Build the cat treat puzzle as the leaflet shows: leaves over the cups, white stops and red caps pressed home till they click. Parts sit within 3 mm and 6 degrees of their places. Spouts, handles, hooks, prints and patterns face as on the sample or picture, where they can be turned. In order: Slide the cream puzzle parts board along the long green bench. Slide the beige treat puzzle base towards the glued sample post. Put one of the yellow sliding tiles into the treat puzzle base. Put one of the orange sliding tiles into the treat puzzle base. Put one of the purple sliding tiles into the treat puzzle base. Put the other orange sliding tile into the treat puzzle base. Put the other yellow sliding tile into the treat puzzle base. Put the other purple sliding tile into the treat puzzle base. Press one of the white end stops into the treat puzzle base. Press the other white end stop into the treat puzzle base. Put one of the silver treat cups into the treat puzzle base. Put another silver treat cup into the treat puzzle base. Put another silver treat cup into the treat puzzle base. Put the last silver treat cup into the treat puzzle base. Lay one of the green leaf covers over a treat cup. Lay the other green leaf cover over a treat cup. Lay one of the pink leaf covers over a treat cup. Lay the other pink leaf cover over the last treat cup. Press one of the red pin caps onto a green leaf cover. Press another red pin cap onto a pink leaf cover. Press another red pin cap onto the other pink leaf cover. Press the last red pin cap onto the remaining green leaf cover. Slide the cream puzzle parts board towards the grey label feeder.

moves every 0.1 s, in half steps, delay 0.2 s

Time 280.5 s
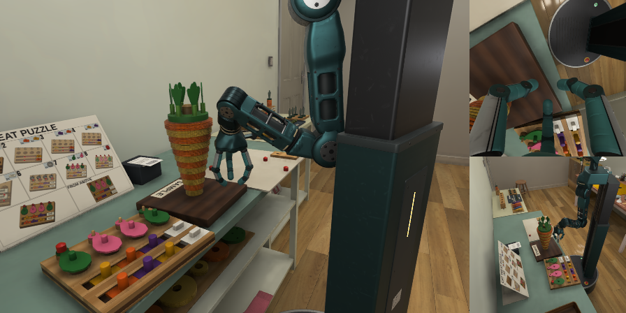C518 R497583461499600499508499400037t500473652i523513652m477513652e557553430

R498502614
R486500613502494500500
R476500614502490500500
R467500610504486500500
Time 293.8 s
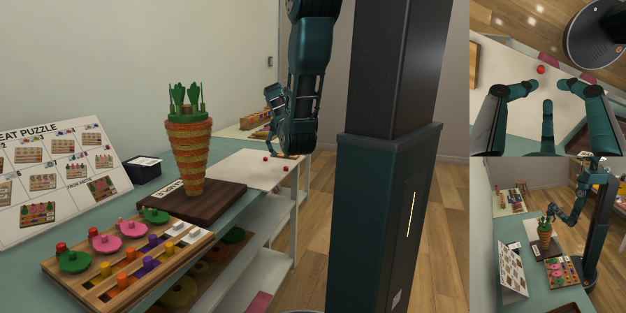C518 R546588528499600499442499418037t500473652i523513652m477513653e543552452

R500522502
hold
hold
hold
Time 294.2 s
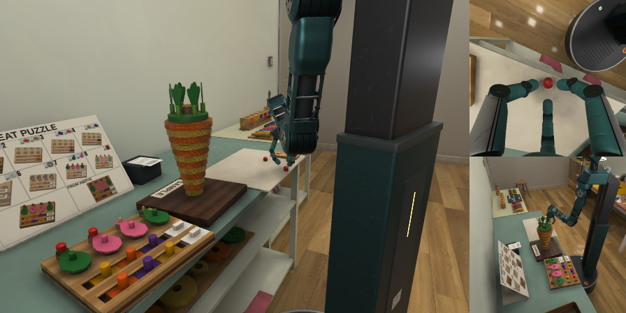C518 R548595530500600500441500419037t500473652i523513652m477513653e543552452

R500510500t500504500i496498500m504497500
R502520498
R504524498t500504500i496498500m505497500
R502522500t500504500i496498500m505497500
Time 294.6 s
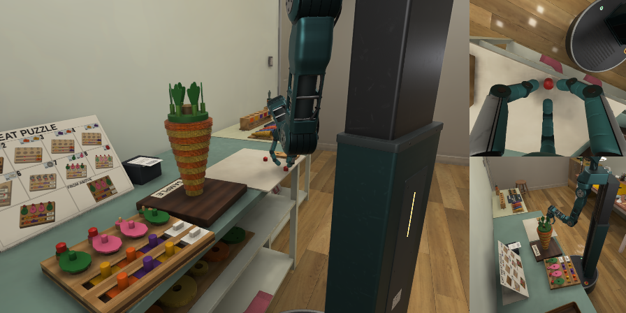C518 R548598530500600500441500419031t500476652i521512652m479512653e543552451

R500516500t500504500i496498500m505497500
R500508500t500504500i496498500m505497500
Rt500504500i496498500m505497500
Rt500504500i496498500m505497500
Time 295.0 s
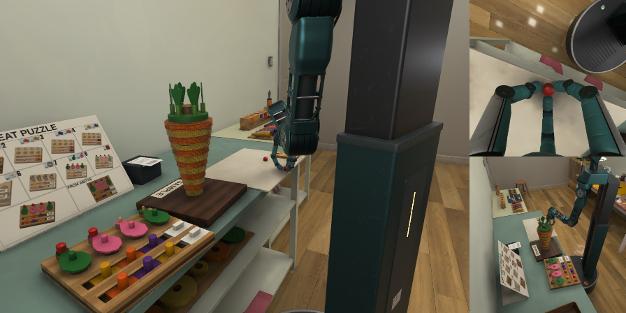C518 R548601530500600500441500419021t500481652i517510652m485509653e543552451

Rt500504500i499500500m501499499
R500498500t500504498i493496497m507496496
R500488500t500513493i481489489m519489488
R498472498t500521487i471483479m529483479
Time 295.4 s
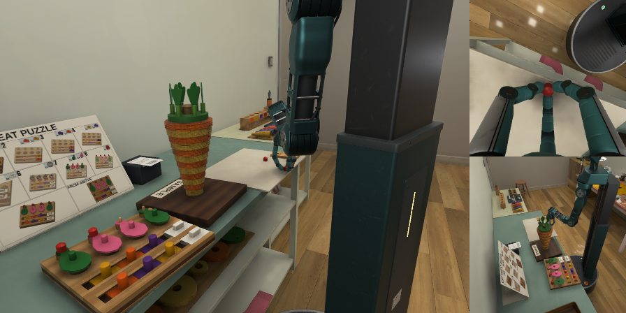C518 R548601530500600500441500419016t500484653i515509653m487508653e543552451

R493444492500498500500t500523486i470483477m530483476
R483424485i470483477
R464430464500494500500m529483477
R444450444500490500500
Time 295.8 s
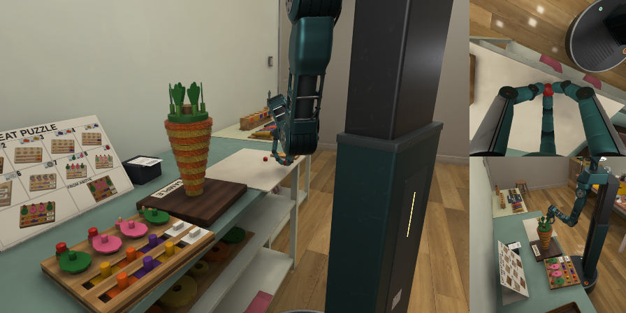C518 R547590529500600500442500419013t500485651i514508652m489507652e543552451

R431474424498488500500
R426490419498486500500
R426500415498484500500
R428502413498484500500
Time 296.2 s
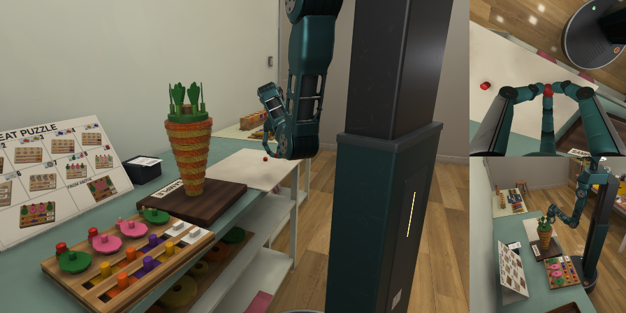C518 R533583515500600500449501414013t500485651i514508652m489507652e542554442

R432502408498482502500
R434500406498480502500
R437500404498478502500
R439502404500476500500
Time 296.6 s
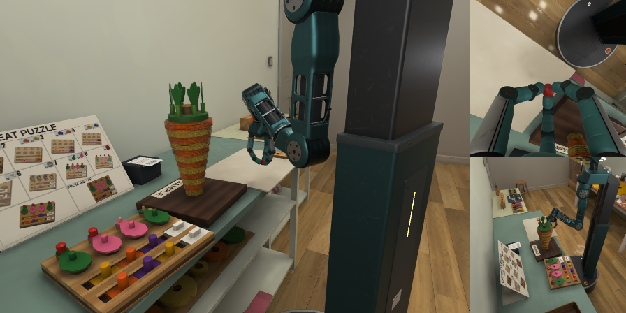C518 R519583496500600500460500408013t500485651i514508652m489507652e546554431

R441502402498472500500
R443502402498468500500
R445502399498464502500
R443502400498460502500
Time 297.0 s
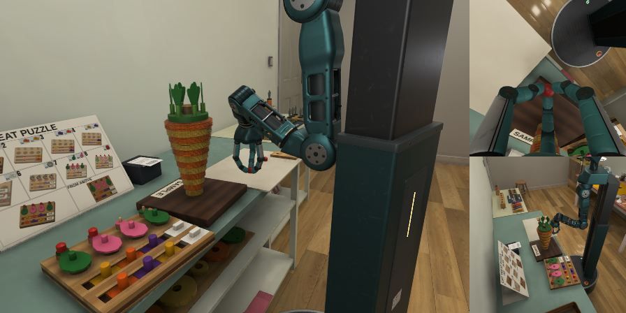C518 R507583476501600501479501402013t500485651i514508652m489507652e555553427

R441500402498458500500
R439500402498456500500i470483476m529484478
R435502404498456500500
R432502406496456500500
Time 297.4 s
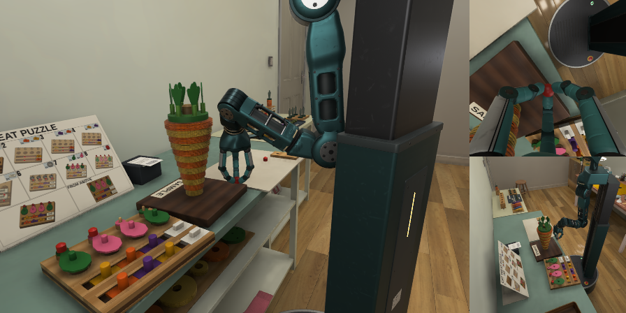C518 R495583455500600501508501400013t500485651i514508652m489507652e556553433

R424500411496458502500
R418500415498462502500
R413502424498466500500
R407500432498468500500i470483477m529485478
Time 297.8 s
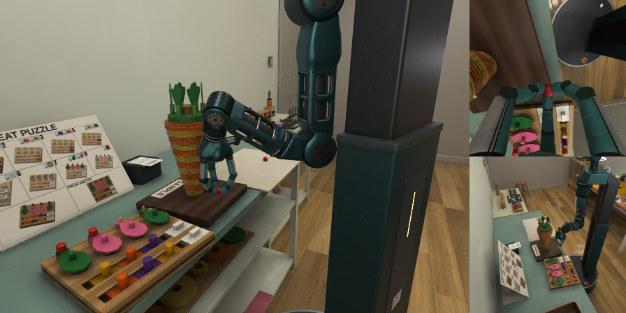C518 R480583437500600501537501407013t500485651i514508652m489507652e545554434

R400500441498470500500m529485478
R396500451498472502500m529485478
R393500463498474502500m529485478
R390500473500476502500m529485478
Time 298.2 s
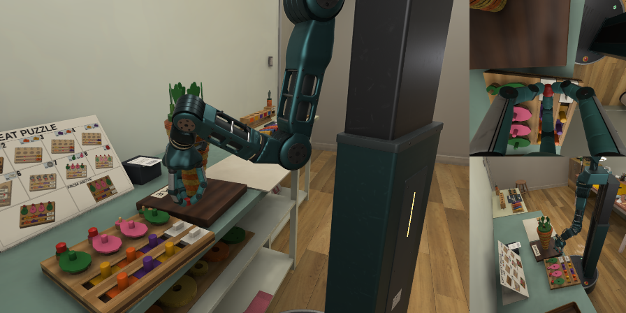C518 R460584424501600500556500417013t500485651i514508652m489507652e528552428

R387498486500476502500m529485478
R387500496498474502500m529485478
R394502503498476502500m529485478
R408506508500480502500m529485478
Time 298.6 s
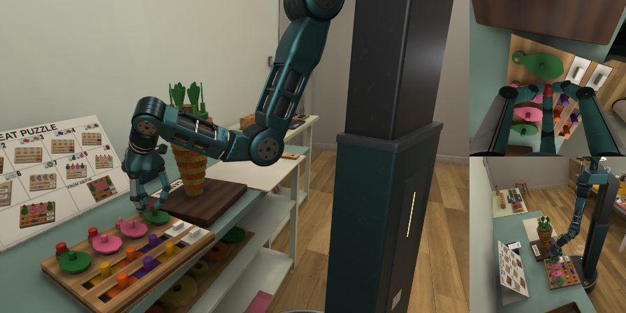C518 R437584420501600500570500429013t500485651i514508652m489507652e510546424

R436512508500486502500m529485478
R466516506500492502500m529485478
R488512503m529485478
Rm529485478
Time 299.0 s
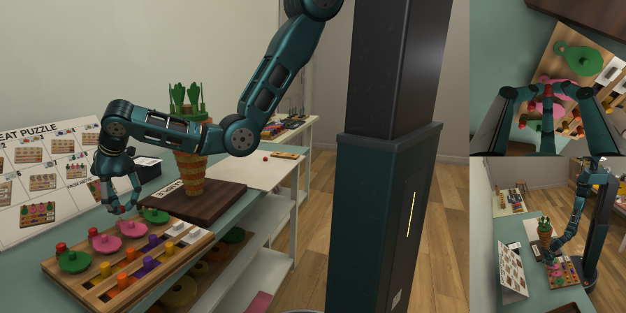C518 R423586421501600500578500437013t500485651i514508652m489507652e500541424

R500500502m529485478
Rm529485478
Rm529485478
R500500500m529485478
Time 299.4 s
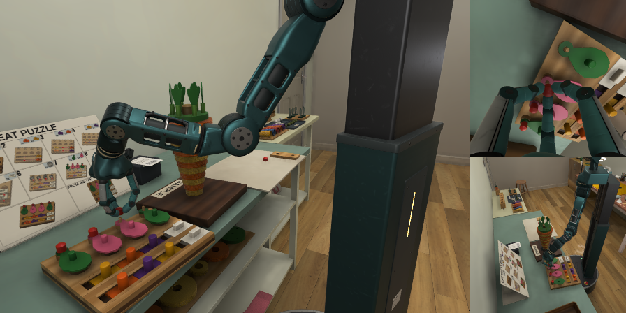C518 R423586421500600500578500437013t500485651i514508652m489507652e500541424

R500504500m529485478
R498514500i470483476m529485478
R498522500m529485478
R498524500m529486478
R500526500m529486478
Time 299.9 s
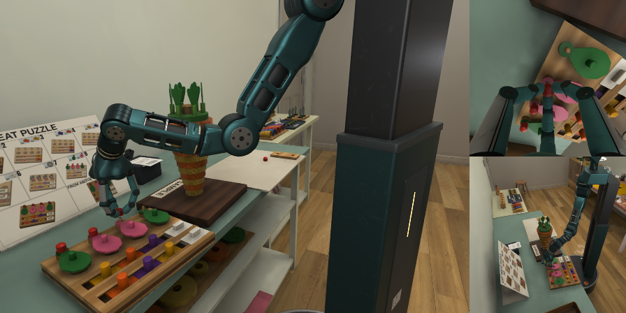C518 R423588421500600500578500437013t500485651i514508652m489507652e500541424

R500528500i470483477m529486479
R500530500m529486479
R502536500t500521488m529486480
R500538500t500521488i471483479m529483478
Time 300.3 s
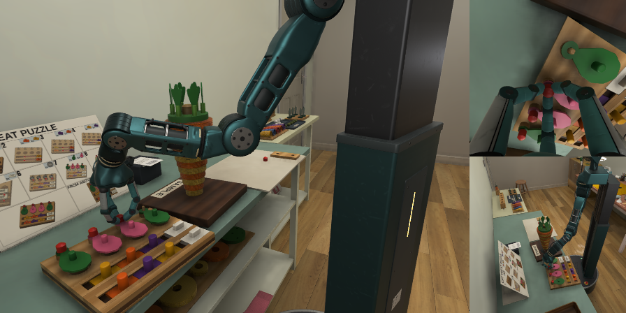C518 R423592421499600500578501437012t500486651i514508651m489506651e500541424

R500540502
R500534502
R500522502500500496500
R502512502
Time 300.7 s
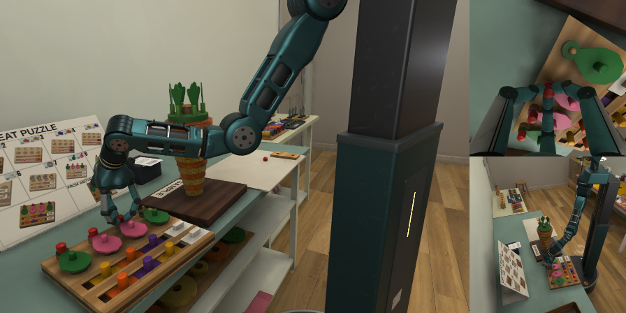C518 R422593421498600500578502437011t500486650i514508650m490506650e500541424

R502502502
R502498502
hold
hold
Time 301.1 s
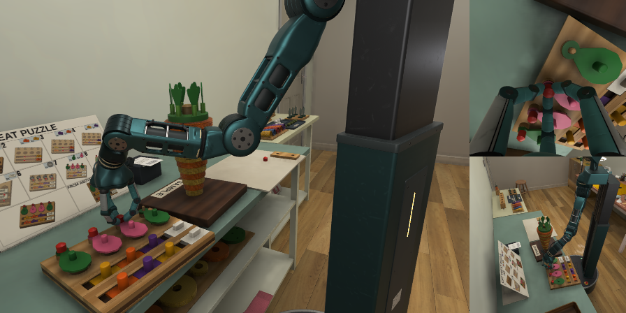C518 R422592421500600500578500437012t500486651i514508651m489506651e501542424

R500500502t500516491i477487486m522487485
Rt500506497i492495496m508495496
R500498502t500499500i501500500m499500500
R500496502t500499500
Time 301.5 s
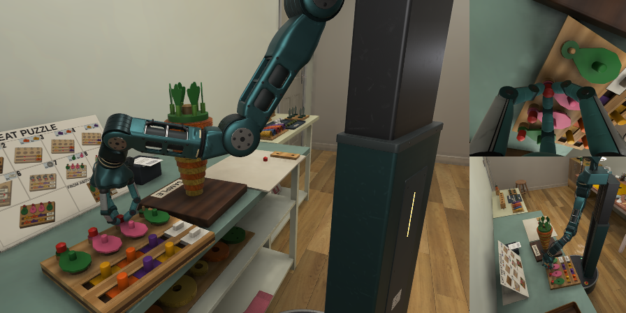C518 R423592421500600500578500437012t500486651i514508651m489506651e501541424

R500486502t500499500i501501500m499500500
R504472500t500498499i501501499m499500499
R526458498500506500500t500494500i505503500m495503499
R552452498500512500500t500491501i507504501m491505500
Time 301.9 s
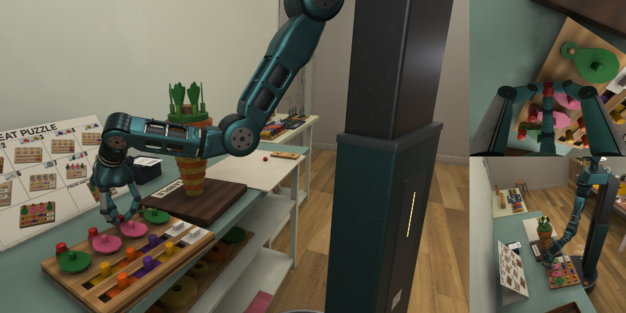C518 R423590421500600500578500437018t500483651i516509652m486508652e501541424

R582466498500518500500m491505501
R602486499500524500500t500496501
R612498502500526498500t500498501
R613500508500526498500
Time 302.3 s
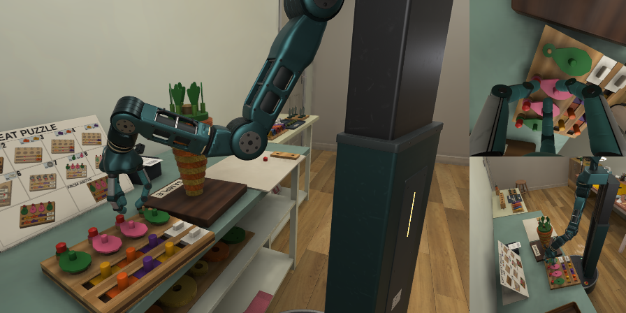C518 R435582421499600500571501430034t500475652i522513652m478513652e511547425

R613502518500526498500t500499500
R612502529500524498500
R609502539500524498500
R603502547500526498500
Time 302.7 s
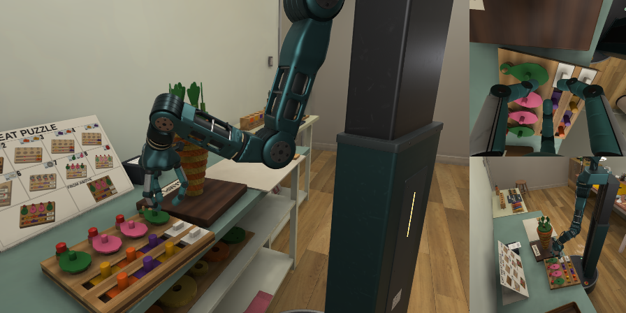C518 R458582424499600500557500418037t500473653i523513652m477513652e528552428

R596502560500528498500
R589500570500528498500
R580500581502532498500
R572500587502536498500
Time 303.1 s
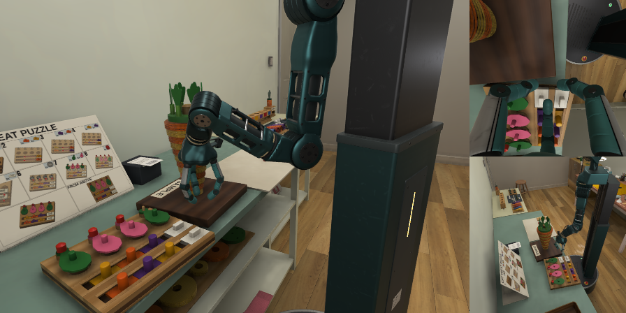C518 R479582434499600499541500409037t500473652i523513652m477513652e546554434

R562502594502538498500
R555502597500538498500
R549500601502538500500
R545500605502536500500
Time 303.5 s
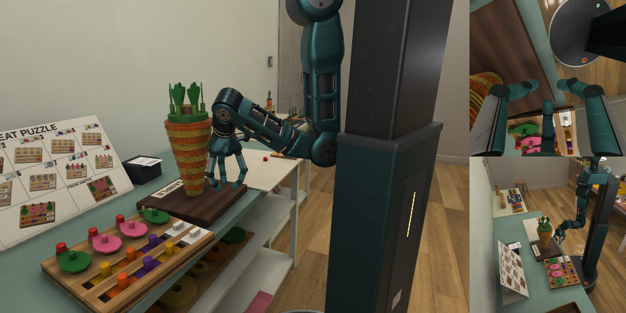C518 R494583453500600499516499401037t500473652i523513652m477513652e557553432

R539500608502532500500
R535502610502530498500
R533500610502524498500
R532500612502520498500
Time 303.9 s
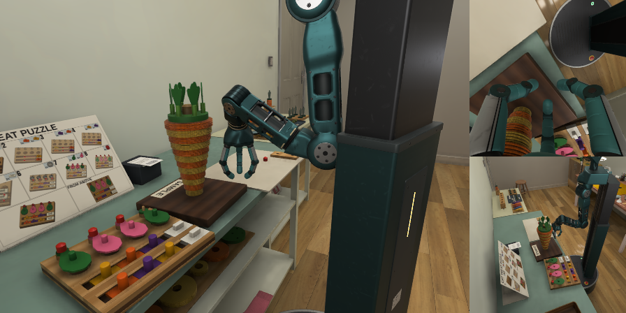C518 R503582474499600499491499400037t500473652i523513652m477513652e552553428

R530500614504518500500
R530500612504514500500
R530500614502512500500
R530500614502510500500
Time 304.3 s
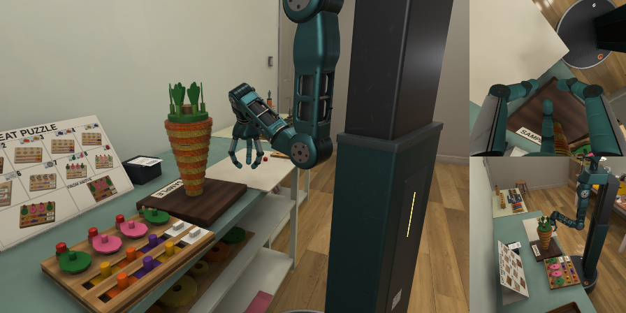C518 R510583497500600499477499403037t500473652i523513652m477513652e543554436

R530500612502508500500
R530500612502508498500
R532498612502508498500
R531498610502510500500
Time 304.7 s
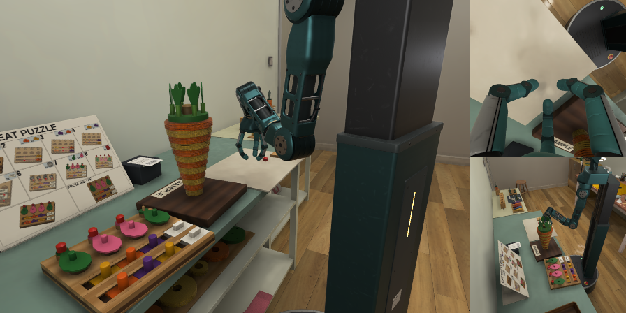C518 R516583519499600499470499405037t500473652i523513652m477513652e536552451

R533498610502510500500
R535500610502512500500
R535506608502512500500
R535516600502512500500
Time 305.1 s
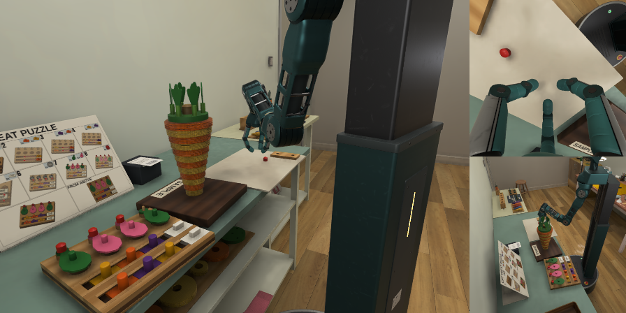C518 R523583542500600499463499407037t500473652i523513652m477513652e534546469

R527538578502510500500
R518558553502508500500
R508556526
R501540510
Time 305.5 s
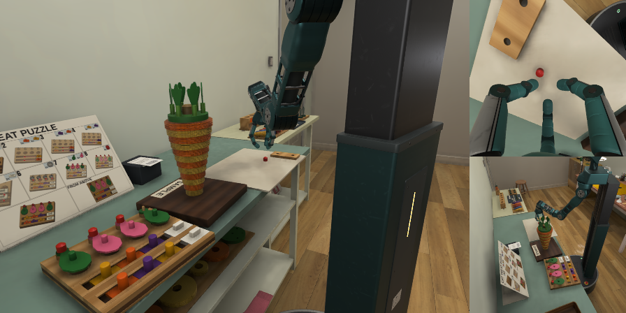C518 R530588561500600499456499410037t500473652i523513652m477513652e535539482

R498520502
hold
hold
hold
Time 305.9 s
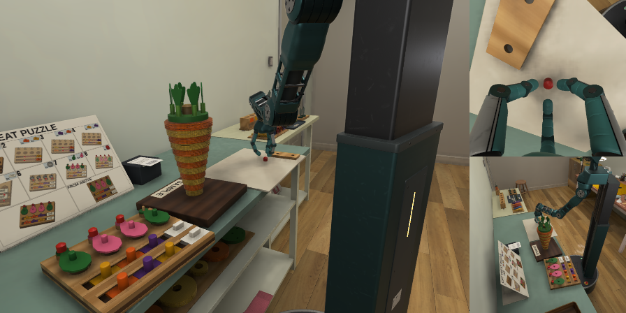C518 R531595563500600499455499411037t500473652i523513652m477513652e535538483

hold
R500510498t500503500i498499500m502499500
R500520498t500505500i496498500m504498500
R502526498t500505500
R502524500t500505500i496498500m504498500
